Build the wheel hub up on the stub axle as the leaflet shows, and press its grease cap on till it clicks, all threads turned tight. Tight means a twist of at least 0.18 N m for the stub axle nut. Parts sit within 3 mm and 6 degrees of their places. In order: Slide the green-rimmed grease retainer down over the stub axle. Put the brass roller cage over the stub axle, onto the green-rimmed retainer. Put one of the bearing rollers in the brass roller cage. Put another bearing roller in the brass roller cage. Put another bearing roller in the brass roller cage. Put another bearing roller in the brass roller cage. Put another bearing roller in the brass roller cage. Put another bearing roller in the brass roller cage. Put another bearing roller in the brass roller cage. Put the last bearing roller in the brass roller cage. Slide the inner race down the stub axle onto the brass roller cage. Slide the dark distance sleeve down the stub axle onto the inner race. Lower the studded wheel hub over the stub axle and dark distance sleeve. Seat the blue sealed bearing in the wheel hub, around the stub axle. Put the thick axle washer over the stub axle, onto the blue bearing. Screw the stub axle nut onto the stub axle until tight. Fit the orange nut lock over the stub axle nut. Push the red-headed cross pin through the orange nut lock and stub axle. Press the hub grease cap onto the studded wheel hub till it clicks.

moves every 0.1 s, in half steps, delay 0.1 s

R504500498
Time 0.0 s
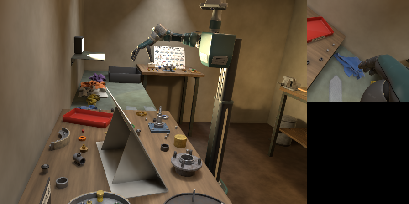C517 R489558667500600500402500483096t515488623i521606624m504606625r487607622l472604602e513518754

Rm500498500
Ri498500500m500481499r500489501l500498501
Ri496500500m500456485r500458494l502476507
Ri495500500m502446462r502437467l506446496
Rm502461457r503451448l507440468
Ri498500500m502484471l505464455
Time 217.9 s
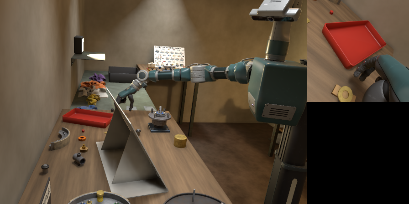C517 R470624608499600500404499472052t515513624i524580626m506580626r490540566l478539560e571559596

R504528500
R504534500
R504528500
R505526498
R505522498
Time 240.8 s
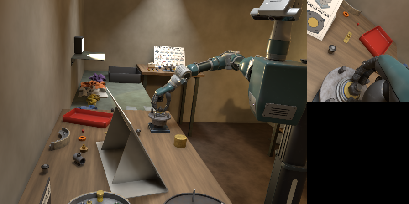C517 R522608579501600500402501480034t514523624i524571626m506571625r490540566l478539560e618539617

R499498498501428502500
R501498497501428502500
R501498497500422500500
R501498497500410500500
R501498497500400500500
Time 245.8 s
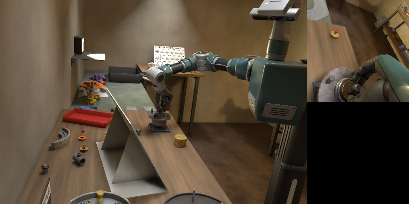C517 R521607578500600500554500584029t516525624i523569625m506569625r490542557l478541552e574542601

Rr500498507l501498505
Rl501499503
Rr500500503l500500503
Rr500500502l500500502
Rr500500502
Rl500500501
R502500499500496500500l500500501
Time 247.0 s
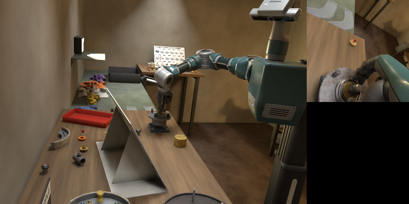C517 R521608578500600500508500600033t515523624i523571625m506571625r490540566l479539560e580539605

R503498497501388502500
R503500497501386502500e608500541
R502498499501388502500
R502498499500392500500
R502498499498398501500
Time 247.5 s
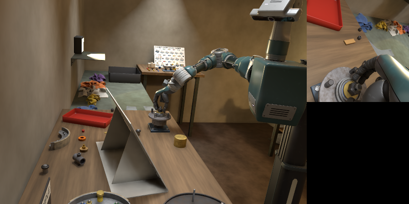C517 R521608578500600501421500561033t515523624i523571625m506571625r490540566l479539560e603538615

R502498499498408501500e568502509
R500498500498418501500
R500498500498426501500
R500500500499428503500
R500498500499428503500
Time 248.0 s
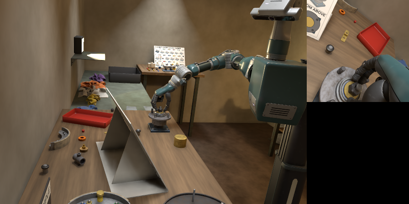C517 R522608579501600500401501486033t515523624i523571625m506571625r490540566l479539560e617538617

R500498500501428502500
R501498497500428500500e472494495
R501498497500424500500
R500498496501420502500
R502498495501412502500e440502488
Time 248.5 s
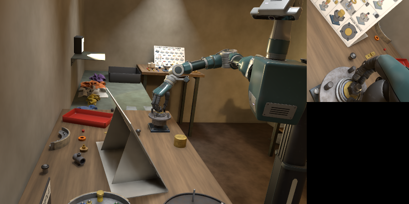C517 R521608579501600500429501430033t515523624i523571625m506571625r490540566l479539560e613538617

R503498497500400500500
R501498497500390500500e406498472
R500500496500386500500
R499498498500386500500
R501498497500386500500e404504453
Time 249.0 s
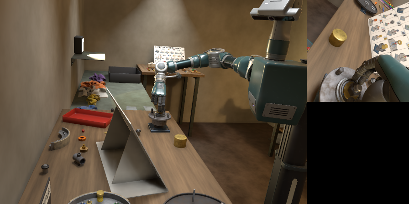C517 R521608579500600500510500400033t515523624i523571625m506571625r490540566l479539560e593538612

R504500498503386501500
R503498497503386501500e426490452
R504498498503386501500t500504500i500495500m500495500
R502498499504386500500
R502500499504410498500t500509500i500495500m500491500
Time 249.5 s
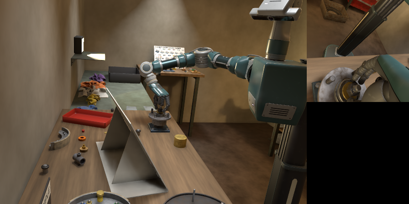C517 R521607578499600499589500454031t515523624i523570626m506570625r490540566l479539560e573537601

R501500497504452498500t500506500i500495500m500495500e482494484
Rt500503500i500495500m500498500
Rt500502499i500498499m500498499
Rt501512497i499495498m500494498r500500498l500501498
R500500500500500500500t501516495i499493497m500492497r500500497l501500497
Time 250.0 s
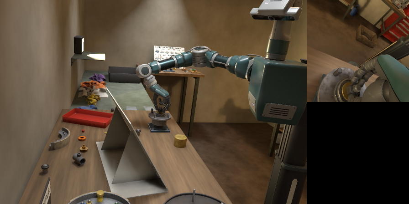C517 R521607578500600500600500494021t515528624i524564626m506564626r490540566l479539560e569536597

R500498500500524500500i499493498l501500497
R502498499501566502500t501516495i499492498m499491497r500500497l501500497
R503500501501600502500t502518494i499490497m499490496r500500497e534512526
R504498500500614500500t504519494i498489497m500491496l500500498
R504498500500616500500t505519493r500500497l500500498
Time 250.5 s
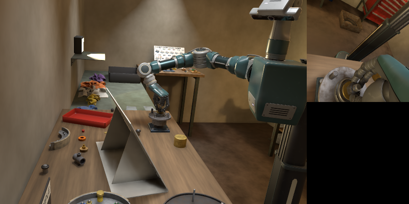C517 R521608578500600500590500457016t513531623i524564625m506562625r491540561l480539555e573538600

R504498500500616500500l500500498
R506498499498616501500t506520493r499501497l500501498
R506498499498616501500
R505498498500616500500
R505498498499616498500m499491496r500501499l500501499
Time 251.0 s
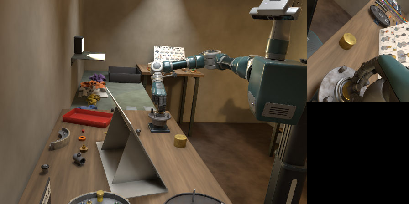C517 R521608579500600500511501401016t513532623i523563625m506562625r490541558l479540552e593540612

R507498497498610501500
R507500497498598501500
R506500495500588500500t507519493r500501499l500501499
R505500496500580500500
R504500494500574500500
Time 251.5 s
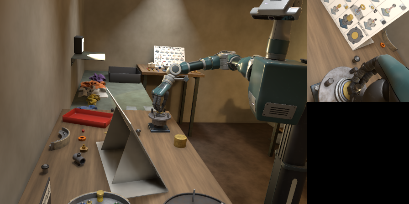C517 R521608579500600501429501430016t513532623i523564625m505562625r490542556l478541551e613540617

R506500493500572500500
R506500493500570500500
R505500491498570501500
R503500492500572500500
R503498492500576500500
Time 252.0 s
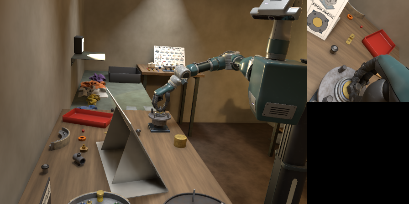C517 R521608579500600500401500485016t514532623i523564625m505561625r490542556l478542551e618540617

R501498493500586500500t505518494i498488496r500501500
R501500493500596500500
R501500493500606500500
R499500494500612500500
R499498494500614500500
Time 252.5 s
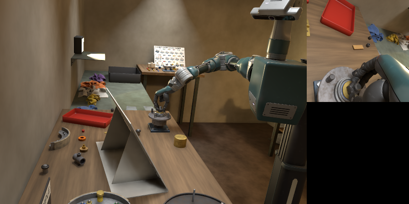C517 R522608579500600500419500559016t515532623i523564625m505561624r490543556l478542551e605542615

R499498494500616500500t505519493m500493497
R498498496500616500500
R498498496500614500500
R498500496499614498500e418452454
R498500496499608498500t504515495i499491497m501495498
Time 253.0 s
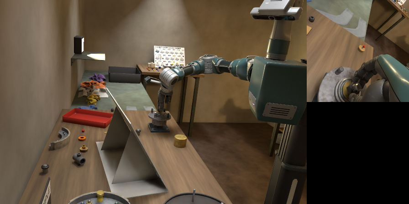C517 R522608578500600500507500600016t514531623i523564625m505561624r490543556l478542551e582548606

R497496499502572499500t501504499i500496499m500498499
R500498500500530500500t500499500i499500500m500500499
Rt500498501i499501500m500501500
Rt501498500i500502500m500502500
Rt501498500i500502500m500502500
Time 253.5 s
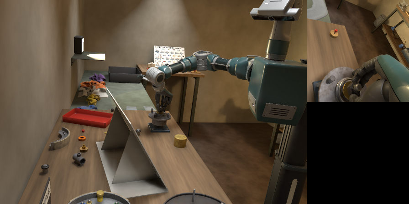C517 R521608578500600500555500584019t513529624i523565625m505562624r490543556l478542551e573542601

Rt501495500i500505500m500507500r500499501l500499501
Rt501494500i500504500m500509500r500500503l501497503
Ri501503500m501506501r500499504l500499504
Rr500497504l500499503
Rr500497504l500499505
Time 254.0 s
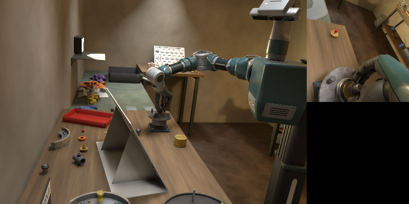C517 R521608578500600500555500584033t514523624i523570625m506571625r490542559l478540553e573542601

Rt501500501i500501500r500498504l501499504
Rr500500502l501500504
Rr500500502
hold
R501498497500494500500r500500502
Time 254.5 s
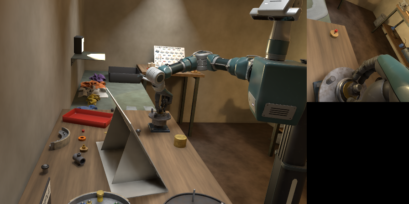C517 R521608578500600500555500584034t515523625i524571625m506572626r490539564l479539559e573542601

R501498497501456502500r500501501
R503498497501414502500
R505498498501390502500
R505498498500386500500e564460535
R503498497500386500500
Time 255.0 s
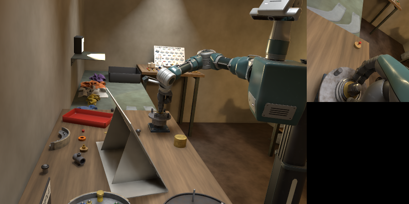C517 R521608578500600500498500600034t515523625i523571625m506572626r490540566l479539560e580540605

R500498496500386500500
R504500498501386502500
R504498498501388502500
R504498498501392502500
R502500499499398503500
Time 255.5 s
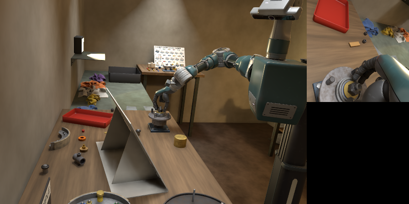C517 R522608578501600500415501552034t515523625i523571625m506571626r490540566l479539560e603536615

R500500500498408501500
R500500500498420501500
R500498500498428501500
R502498499499430503500
R502498499501430502500
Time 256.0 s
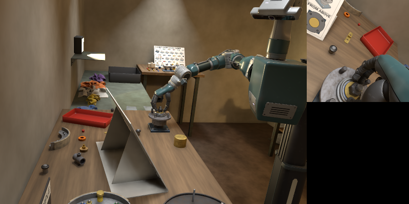C517 R522608578501600500402501479034t515523625i523571625m506571626r490540566l479539560e617538617

R502498499501430502500
R500498500500428500500
R500498500500422500500e464514499
R500498496500414500500
R502498495501404502500
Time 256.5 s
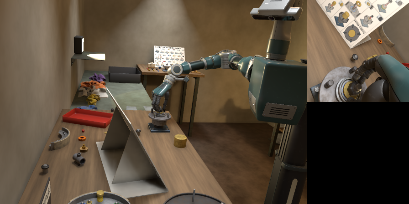C517 R521608579501600500435501424034t515523625i523571625m506571626r490540566l479539560e613539617

R502498495499394503500
R501500497500388500500
R501498497500386500500t500501500i500499500m500499500
R501498497500386500500t500505500i500495500m500495500
R501500497503386501500t500502500i500499500m500499500e410500455
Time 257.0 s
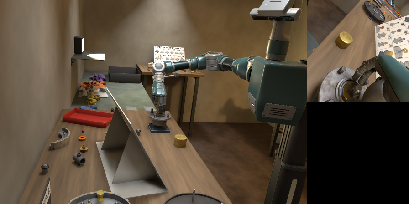C517 R521608579500600499523499403032t515523625i523571625m506571626r490540566l479539560e593542612

R501498497503412501500t500508498i500497499m500496498l500500499
R502496499502456499500t500503500i500497500m500497500l500499500
R504500500t500503500i500496500m500496500
Rt500498501i500496501m500496501
Ri500495500m500495500
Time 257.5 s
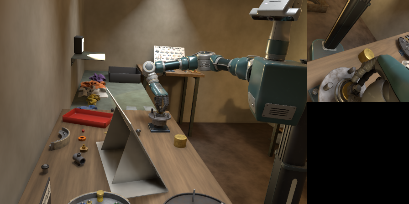C517 R521608579500600499567499425022t515528624i524565625m506565625r490540566l479538560e580542605

Rt500498500i500495500m500501500l500501500
Rt500510497i499496498m500497498r500500499l500501499
Rt501519494i499493497m500493496r500500497l501500498
Rt501517495m500493497l501500497
Rr500500497
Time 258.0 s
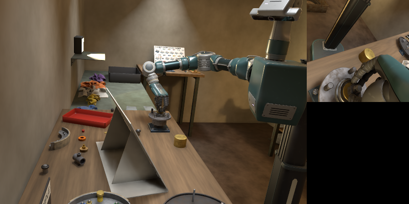C517 R521608579500600500566499425019t515530624i524563625m507564625r491540564l479539558e580542605

R501498497501528502500m499493498r500500497l501500497
R503498497500572500500i498492498
R504498498500604500500t502516495m499492497r500500497l500500498e577500540
R504498498500616500500t503517495i498491497l500500498
R505498498500618500500t505519494i499490496m500492496r499501497l500500498
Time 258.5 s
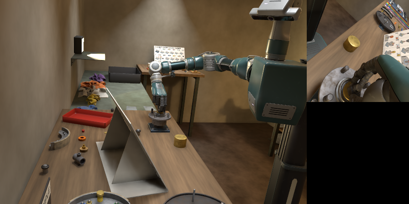C517 R521608579500600500520500402017t513530623i523563625m505562624r491540560l479539554e589543610

R505498498500618500500t505520493i498489496l500501498e600490532
R505498496500610500500
R505498496500598500500m500491497r500501499l500501499
R505498496500588500500l500501499
R505498496500580500500
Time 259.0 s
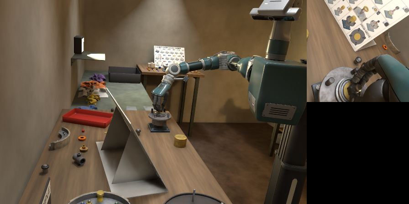C517 R521608579501600501432501427016t513531623i523563625m506562624r490541557l479540552e611541617

R505498496500574500500t506519494m500491496r500501499l500501499
R504498494500572500500
R504500494500572500500
R504500494500574500500
R504498494502574499500
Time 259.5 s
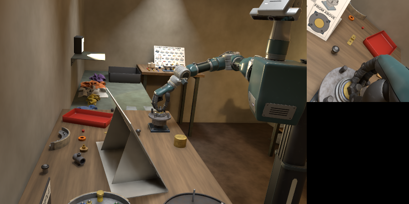C517 R521608579500600500401500484017t514531623i523563625m505562624r490542556l478542551e618540618

R504498494502580499500
R504498494502592499500e445500494
R502498495500602500500
R501498493502608499500
R500498496501614497500e392506470
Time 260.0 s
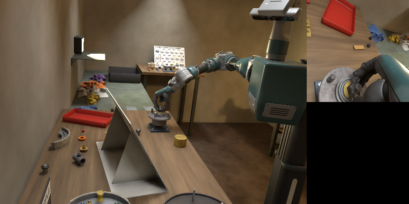C517 R522608579500600499419500559016t514532624i523564625m505563624r490542556l478542551e608541616

R500498496501616497500
R500498496502618499500
R500498496502618499500e409514453
R500500496501618497500e418488454
R500500496501616497500
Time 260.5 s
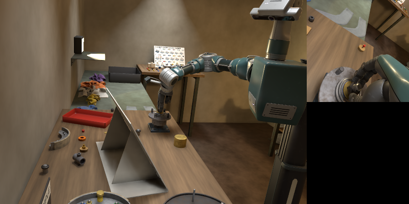C517 R521608578499600500508501600016t515532624i523564625m505562624r490542556l478542551e583544607

R501498497501604497500t503512497i499491498m500494498r500501500
R501498497499562498500t501503499i500498499m500499499r500501500
Rt500499500i500501500m500501500r500499500e477440484
R503498497500504500500t500499500i500502500m500502500r500499500
Rt501498500i499502500m500502500
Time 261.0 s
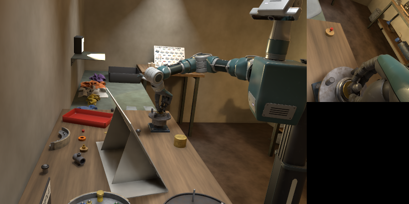C517 R521608578500600500562500579020t514530624i524565625m505564624r490542556l478542551e573545600

R501498497t500498500i500502500m500503500
Rt500494500i500505500m500505500r500499502l500499501
Rt500494500m500505500r500499506l501498505
Rm501504501l501498505
Rl501498504
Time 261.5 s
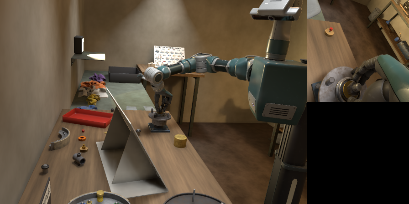C517 R521608578500600500562500578031t514524624i524571625m505570624r491541560l479540554e573545600

Rr500500502l500500504
Rr500500502
Rl500500502
Rr500500502l500500501
hold
R501498497500486500500r500500502e501482502
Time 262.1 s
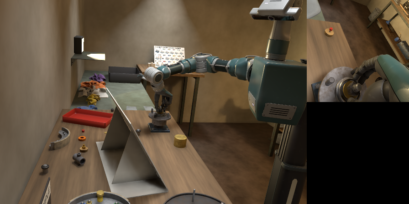C517 R521608578500600500562500578033t514523624i524571625m506571625r491541564l478539559e573545600

R502498499500448500500
R502498499501412502500e533472525
R505500498501394502500
R504498498501390502500e564478539
R504500498500390500500
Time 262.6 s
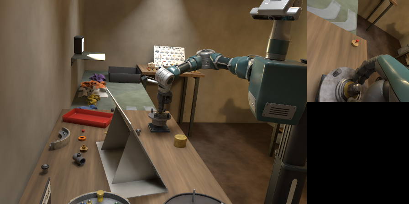C517 R521608578500600500505500600033t514523624i524571625m506571625r491541566l478539559e579540604

R503498497500390500500
R503500497500390500500
R503498497501390502500
R502498499501392502500
R502498499499394503500
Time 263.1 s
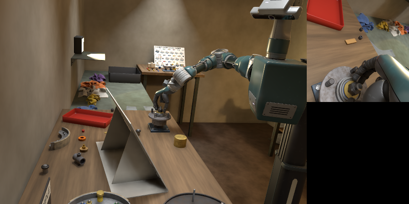C517 R522608578501600500420501560033t514523624i524571625m506571625r491541566l478539559e601538614

R502498499499404503500
R502498499498414501500
R500498500498422501500
R498498501498428501500
R500500500499430503500
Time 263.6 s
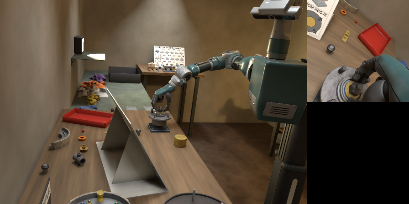C517 R522608578501600500401501485033t514523624i524571625m506571625r491541566l478539559e617539617

R500498500501430502500
R502498499501428502500
R501498497500428500500
R503500497500422500500
R500498496500412500500
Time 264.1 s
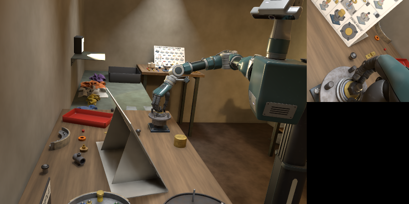C517 R522608579501600500429501430033t514523624i524571625m506571625r491541566l478539559e614539617

R500498496498402501500
R500498496498396501500
R501498497501392502500
R501498497501390502500
R501500497500390500500
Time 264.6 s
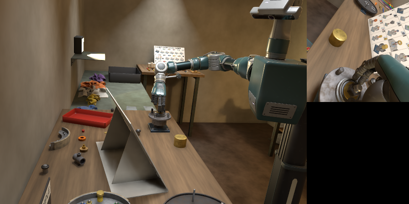C517 R521608579500600500510500400033t514523624i524571625m506571625r491541566l478539559e596542613

R501500497502390499500e402468452
R502500499503390501500e413454449
R502494499503390503500
R504500498503388501500t501502501i500497500m500497500
R502500499503388501500t501504501i500495500m500496500e456488465
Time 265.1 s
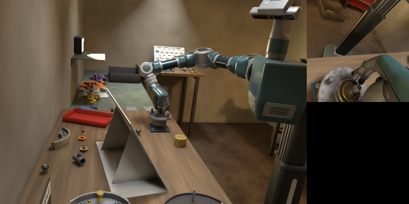C517 R521608578500600499588500452033t514523624i524571625m506571625r491541566l478539559e575538602

R502500499502400499500t500507500i500492500m500493500
R502496499502438499500i500495500
R502498499503476501500t500505500i500495500m500495500
Rt500504499i500498499m500498499
Rt501512496i499494498m500495497r499500498l501500498
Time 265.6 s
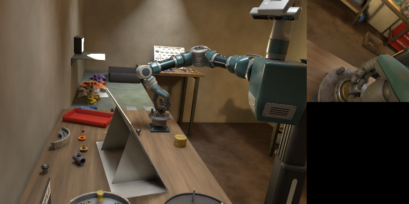C517 R521608579500600500600500508021t515528625i524564626m506564626r491541566l478539559e569536597

R501500497t502520493i498490497m499491496r499500497
R501498497500512500500t503521493i498489497m499490496r500500497l501500497
R501498497500552500500t503521493i498488496m500489496r500500497
R504498498500592500500r500500497l501500498e521512517
R504498500500612500500r500500497l500500498
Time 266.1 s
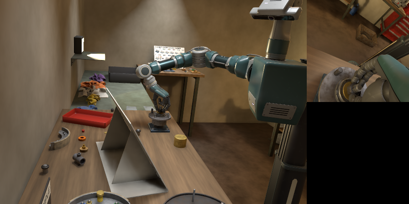C517 R521608578500600500599500484017t514531624i524563625m506562625r490540562l479539556e569537598

R504498500500618500500m499492497r500500497l500500498
R504498500500620500500
R504498500500620500500r500501497l500501498
R505498498500618500500
R505498498498618501500
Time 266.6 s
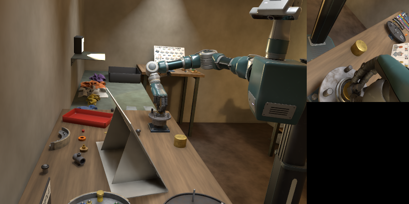C517 R521608579500600501537501407016t512531624i523563625m505562625r490541558l479540553e584540607

R505498498498618501500t507520493r500501499l500501499
R505498498500616500500
R505498498500606500500
R507500497500596500500i498488496r499501499l500501499
R506500495500586500500
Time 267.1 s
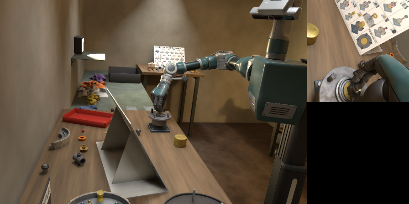C517 R521609579501600501444501417016t513532623i524563625m505562625r490542557l478541551e608540616

R506500495500578500500
R506500493500572500500
R506500493500570500500
R506500493500570500500
R506500493500570500500
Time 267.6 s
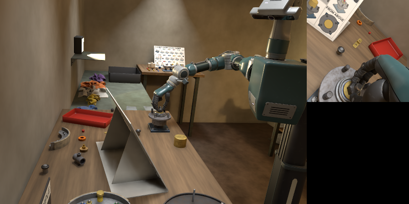C517 R521609579501600500405501470016t513532623i523563625m505562625r490543556l478542551e618540617

R506500493500572500500
R503500492500580500500t507519494i498487496m500491496r500501500
R503500492500590500500
R501498493500598500500
R501500493499608498500
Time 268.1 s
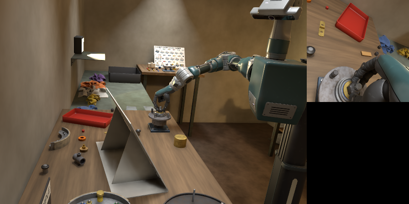C517 R522609579500600500408500540016t514532624i524564625m505561624r490543556l478542551e613541617

R501500493501614497500
R501500493501618497500
R500500496502618499500
R500498496502618499500i498486495m501493497e395456451
R498498496501618497500e405446451
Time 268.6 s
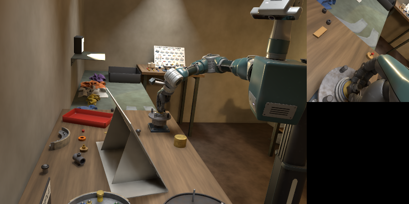C517 R522609578500600499485501599016t515532624i524564625m505561624r490543556l478542551e588546609

R499498498501618497500
R499498498500602500500t504512496i498492497m500496498
R499498498500560500500t501502500i500499500m500499500
Rt501499500i500501500m499500500
Rt501499500i500502500m500501500
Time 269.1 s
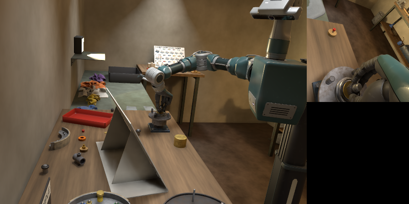C517 R521608578500600499559500581018t514530624i524564625m506562625r490543556l478542551e573542600

Rt501499500i500502500m500502500
Rt501498500i500503500m500503500
Rt501493500i500506500m500508500r500498502l500499502
Rm500509500r500498504l500499503
Rt500496500m501506500r500498507l501498506
Rm500501500l501499504
